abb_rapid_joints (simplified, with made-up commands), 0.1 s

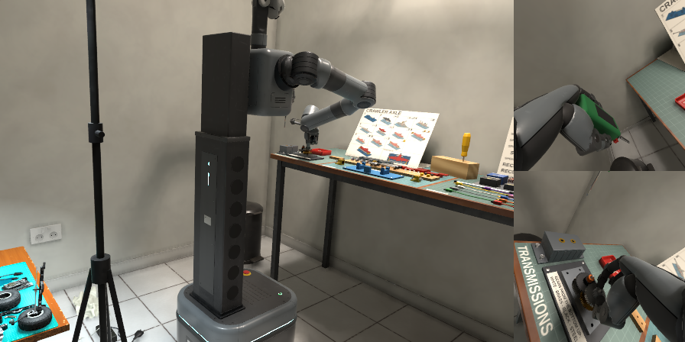R joints 70 33 -96 104 22 -53 83, 520 103 847, 7 4 -100, 85 51 8, 1, tips 16 33 107, 25 57 108, 6 45 63, -14 42 56. L joints 71 89 -69 79 -87 54 -166, 646 402 1072, 0 0 -100, -100 -8 0, 36, tips 16 -18 123, 26 -70 124, 6 -70 125, -16 -87 121. Torso joints 663. Base. Camera -980 -1182 1135, 65 73 -21, 75 -66 5
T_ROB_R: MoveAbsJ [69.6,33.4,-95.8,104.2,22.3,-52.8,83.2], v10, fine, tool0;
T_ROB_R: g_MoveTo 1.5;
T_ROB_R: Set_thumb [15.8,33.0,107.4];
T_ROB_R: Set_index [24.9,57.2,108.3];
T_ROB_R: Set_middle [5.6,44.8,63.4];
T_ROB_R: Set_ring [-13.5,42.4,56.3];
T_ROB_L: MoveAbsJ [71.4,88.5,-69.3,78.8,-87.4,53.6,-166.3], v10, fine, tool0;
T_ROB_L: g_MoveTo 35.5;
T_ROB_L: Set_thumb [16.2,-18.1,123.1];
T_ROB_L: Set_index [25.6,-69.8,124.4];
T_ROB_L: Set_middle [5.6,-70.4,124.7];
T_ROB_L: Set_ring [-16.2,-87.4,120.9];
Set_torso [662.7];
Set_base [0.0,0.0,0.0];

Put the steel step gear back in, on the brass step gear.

T_ROB_R: MoveAbsJ [69.6,33.4,-95.8,104.2,22.3,-52.8,83.3], v10, fine, tool0;
T_ROB_R: g_MoveTo 0.0;
T_ROB_R: Set_thumb [15.8,34.0,107.4];
T_ROB_R: Set_index [24.9,56.2,108.3];
T_ROB_R: Set_middle [5.6,44.8,63.8];
T_ROB_R: Set_ring [-13.5,42.5,56.2];
T_ROB_L: MoveAbsJ [71.4,88.7,-69.3,79.1,-87.5,53.7,-166.1], v20, fine, tool0;
T_ROB_L: g_MoveTo 20.8;
T_ROB_L: Set_thumb [22.0,-55.1,111.2];
T_ROB_L: Set_index [23.7,-46.3,116.3];
T_ROB_L: Set_middle [5.6,-55.0,119.2];
T_ROB_L: Set_ring [-16.2,-87.1,120.9];
